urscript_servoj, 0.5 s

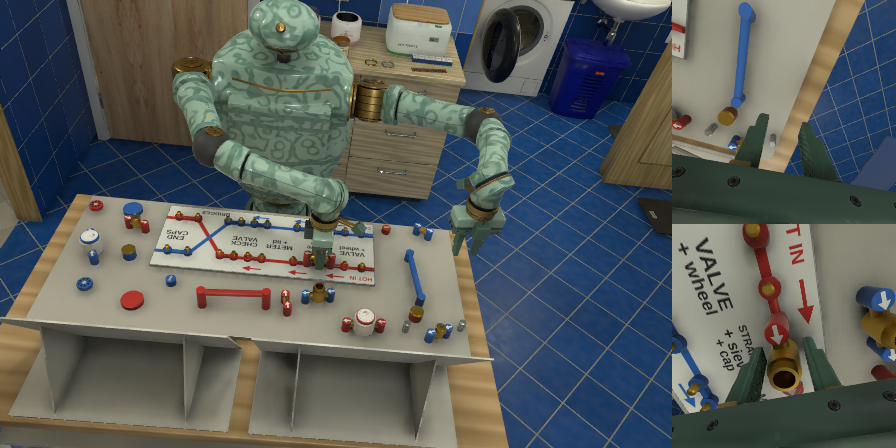R joints 102 -16 -98 63 -115 100 -44, 470 146 51, -1 0 -100, 100 2 -1, 42. L joints 121 67 -101 82 139 -123 64, 512 478 173, -1 1 -100, -12 99 1, 34. Torso joints 253. Base. Camera 1402 113 1045, -73 5 -68, -4 99 11
servoj([1.7879, -0.2743, -1.7121, 1.0941, -2.0155, 1.7423, -0.7625]) # right
rq_move(159) # right
servoj([2.1136, 1.1776, -1.7547, 1.4348, 2.4211, -2.1488, 1.1199]) # left
rq_move(175) # left
set_torso([0.253])
set_base([0.000, 0.000, 0.0000])

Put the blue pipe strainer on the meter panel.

servoj([1.8891, -0.2675, -1.6760, 1.1000, -1.9659, 1.8171, -0.8015]) # right
set_base([0.000, 0.000, -0.0007])
